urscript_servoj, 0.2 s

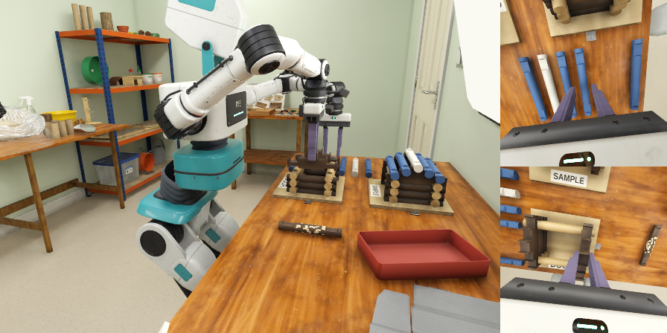R joints 124 15 -107 99 -58 79 -103, 397 -21 138, 0 0 -100, -3 -100 0, 23. L joints 112 59 -111 105 100 -86 -48, 444 308 61, 0 0 -100, -100 3 0, 40. Torso joints 215. Base. Camera 489 -1011 404, -28 92 -29, 96 28 -2
servoj([2.1556, 0.2664, -1.8701, 1.7219, -1.0203, 1.3832, -1.7953]) # right
rq_move(209) # right
servoj([1.9619, 1.0383, -1.9384, 1.8384, 1.7498, -1.4960, -0.8407]) # left
rq_move(176) # left
set_torso([0.215])
set_base([0.000, 0.000, 0.0000])

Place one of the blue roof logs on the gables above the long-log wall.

servoj([2.1444, 0.2651, -1.8772, 1.7301, -1.0332, 1.3700, -1.7886]) # right
rq_move(220) # right
servoj([1.9341, 1.0435, -1.9433, 1.8426, 1.7315, -1.4698, -0.8453]) # left
set_base([0.000, 0.000, -0.0002])
